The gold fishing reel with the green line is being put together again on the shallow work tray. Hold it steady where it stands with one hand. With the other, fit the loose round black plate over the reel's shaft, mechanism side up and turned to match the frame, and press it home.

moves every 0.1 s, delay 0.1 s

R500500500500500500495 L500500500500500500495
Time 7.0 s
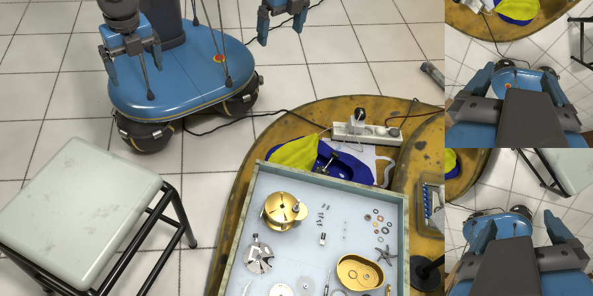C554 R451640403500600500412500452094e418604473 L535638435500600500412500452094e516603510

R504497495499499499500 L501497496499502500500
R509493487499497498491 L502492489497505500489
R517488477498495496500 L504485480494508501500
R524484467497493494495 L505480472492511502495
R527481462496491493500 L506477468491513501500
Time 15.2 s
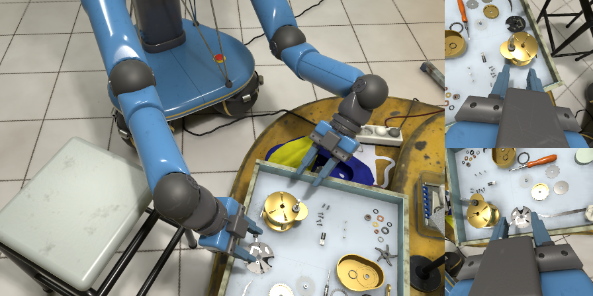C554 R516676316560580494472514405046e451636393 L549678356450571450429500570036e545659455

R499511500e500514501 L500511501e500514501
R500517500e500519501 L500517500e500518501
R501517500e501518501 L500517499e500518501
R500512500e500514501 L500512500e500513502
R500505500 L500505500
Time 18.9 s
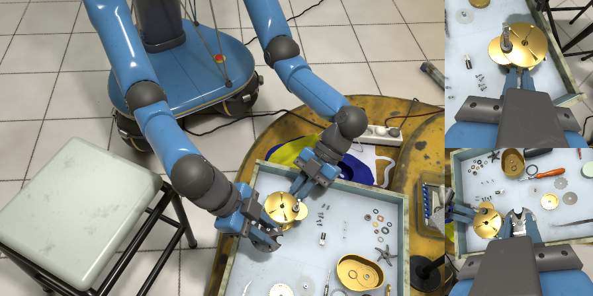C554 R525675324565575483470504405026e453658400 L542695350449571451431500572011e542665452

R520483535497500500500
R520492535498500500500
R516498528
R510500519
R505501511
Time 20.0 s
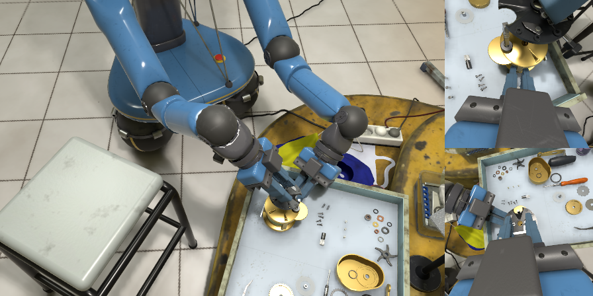C554 R535669343565573480471500404026e460669410 L542695350449571451431500572011e542665452

R500522500
R500525500499499500500
R500521501
R500515500
R500510500
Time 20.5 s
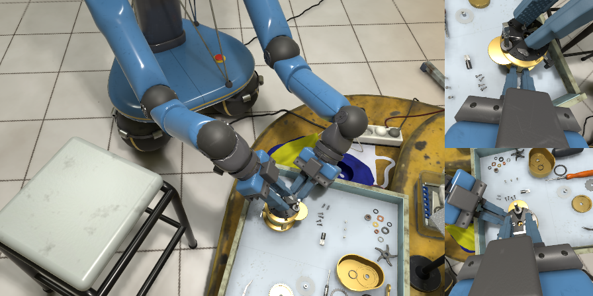C554 R535680343566573480472499404026e458675413 L542695350449571451431500572011e542665452

R499506500
R499502500
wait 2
R501504500
R502506500
R502508500
R502509499
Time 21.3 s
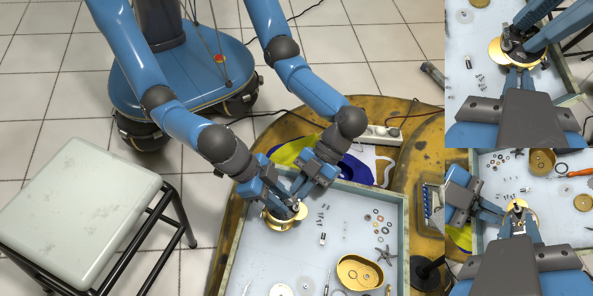C554 R535682343566572480472499404026e457676414 L542695350449571451430500572011e542665452

R502509499 L499500500500501500500
hold
R501505500
R500502500
R500501500
hold
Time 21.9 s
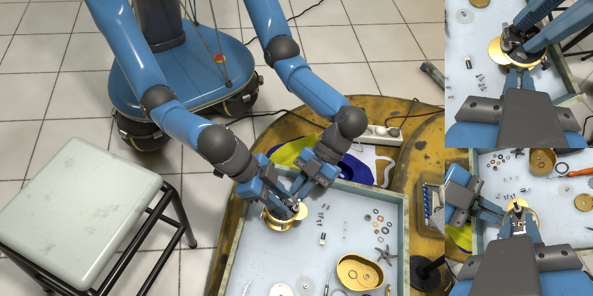C554 R535682343566572480472499404026e457676414 L542695350449571451431500572011e542665452

L500500500
hold
R500501500500500500516 L500500500500500500520
hold
hold
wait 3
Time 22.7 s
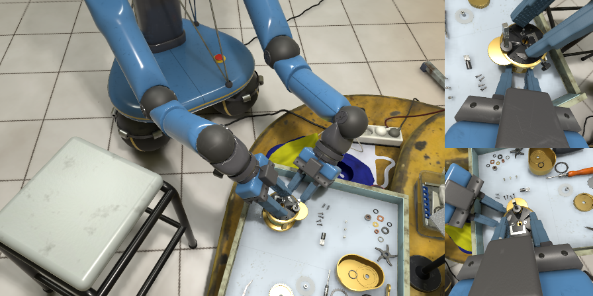C554 R535682342566572480472499404042e457676414 L541695350449571451431500572031e542665452

R500500501 L500499501
R499496501 L503496503
R497491501 L506492506
R493480502 L512483511
R488470503 L517476516
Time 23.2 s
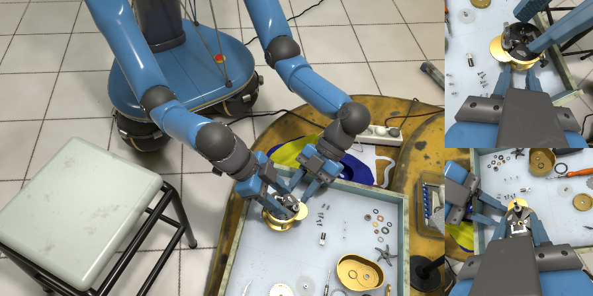C554 R534680343566572480472499404042e457676414 L543692352449571451431500572031e542666453

R485464504 L521471520
R485463505 L522470522
R488470504 L518475518
R492480503 L512482512
R496491501 L506491505
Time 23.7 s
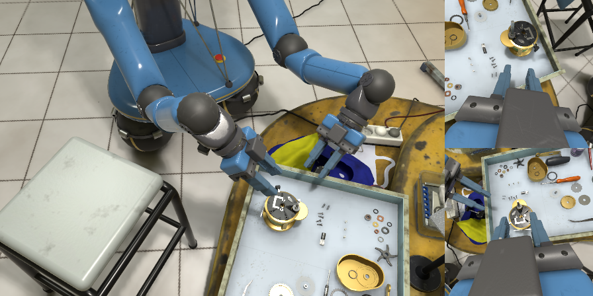C554 R527662345566572480472499404042e457671410 L554678362449571451431500572031e549667456

R498497500
L500500500
hold
hold
hold
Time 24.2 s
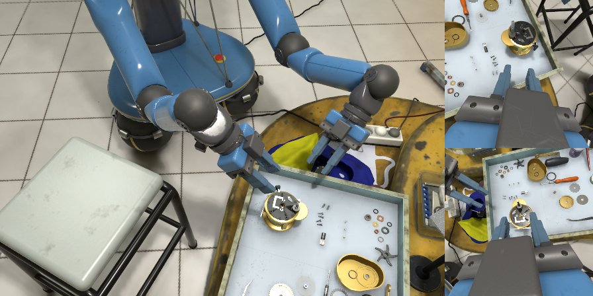C554 R526661345566572480472499404042e456670409 L555676363449571451431500572031e550666457

hold
hold
hold
hold
hold
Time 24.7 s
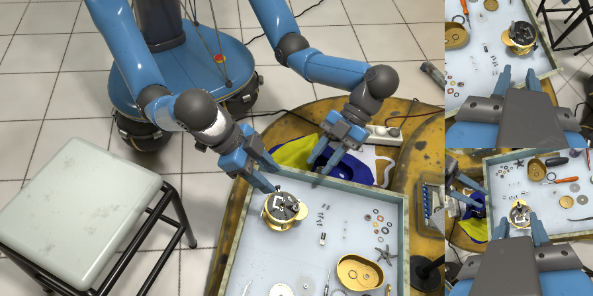C554 R526661345566572480472499404042e456670409 L555676363449571451431500572031e550666457

done
